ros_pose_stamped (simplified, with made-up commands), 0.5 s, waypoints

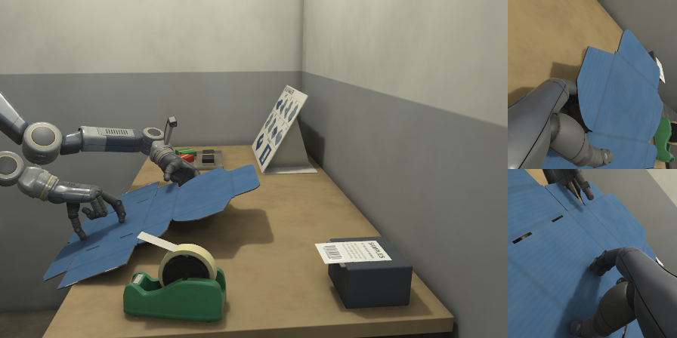R 493 -19 16, 36 0 -93, 91 21 35, 80, tips 15 0 125, 23 95 125, 6 95 125, -10 40 66, -21 39 60. L 678 111 72, -3 -98 -17, -89 -5 45, 72, tips 15 -4 125, 21 -90 126, 4 -91 125, -12 -91 122, -27 -92 108. Base. Camera 768 -1007 422, 8 96 -27, 100 -9 -1
right_pose: {position: {x: 0.4932, y: -0.0192, z: 0.0164}, orientation: {x: 0.618, y: 0.765, z: 0.113, w: 0.142}}
right_gripper: {position: 0.0797}
right_thumb: {thumb_x: 0.0149, thumb_y: 0.0000, thumb_z: 0.1246}
right_index: {index_x: 0.0235, index_y: 0.0946, index_z: 0.1250}
right_middle: {middle_x: 0.0064, middle_y: 0.0948, middle_z: 0.1255}
right_ring: {ring_x: -0.0095, ring_y: 0.0399, ring_z: 0.0664}
right_little: {little_x: -0.0214, little_y: 0.0393, little_z: 0.0599}
left_pose: {position: {x: 0.6778, y: 0.1107, z: 0.0723}, orientation: {x: 0.647, y: -0.407, z: 0.326, w: 0.556}}
left_gripper: {position: 0.0717}
left_thumb: {thumb_x: 0.0146, thumb_y: -0.0038, thumb_z: 0.1250}
left_index: {index_x: 0.0214, index_y: -0.0904, index_z: 0.1257}
left_middle: {middle_x: 0.0045, middle_y: -0.0905, middle_z: 0.1255}
left_ring: {ring_x: -0.0124, ring_y: -0.0908, ring_z: 0.1216}
left_little: {little_x: -0.0274, little_y: -0.0922, little_z: 0.1081}
base: {forward: 0.0000, left: 0.0000, turn_left: 0.000}

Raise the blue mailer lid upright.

right_pose: {position: {x: 0.4973, y: -0.0200, z: 0.0104}, orientation: {x: 0.627, y: 0.776, z: 0.043, w: 0.057}}
right_gripper: {position: 0.0818}
right_thumb: {thumb_x: 0.0149, thumb_y: -0.0020, thumb_z: 0.1236}
right_index: {index_x: 0.0234, index_y: 0.0946, index_z: 0.1249}
right_middle: {middle_x: 0.0062, middle_y: 0.0946, middle_z: 0.1253}
right_ring: {ring_x: -0.0095, ring_y: 0.0399, ring_z: 0.0666}
right_little: {little_x: -0.0211, little_y: 0.0395, little_z: 0.0591}
left_pose: {position: {x: 0.6783, y: 0.1000, z: 0.0716}, orientation: {x: 0.645, y: -0.404, z: 0.327, w: 0.560}}
left_gripper: {position: 0.0718}
left_thumb: {thumb_x: 0.0147, thumb_y: -0.0035, thumb_z: 0.1250}
left_index: {index_x: 0.0204, index_y: -0.0905, index_z: 0.1257}
left_middle: {middle_x: 0.0045, middle_y: -0.0907, middle_z: 0.1255}
left_ring: {ring_x: -0.0124, ring_y: -0.0904, ring_z: 0.1216}
left_little: {little_x: -0.0274, little_y: -0.0924, little_z: 0.1084}
base: {forward: 0.0002, left: 0.0000, turn_left: 0.000}
